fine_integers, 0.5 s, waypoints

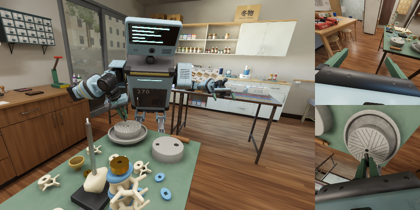R 476 -118 129, -25 29 -92, 7 -95 -31, 11. L 239 528 184, 95 -17 -26, -21 -97 -11, 110. Base. Camera 1183 54 449, -94 1 -33, -1 100 4
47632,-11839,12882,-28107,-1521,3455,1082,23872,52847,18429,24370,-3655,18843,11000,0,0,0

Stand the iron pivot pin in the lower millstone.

48070,-11450,12481,-26942,2215,7167,0,23881,52838,18428,24369,-3659,18840,11000,0,-5,0
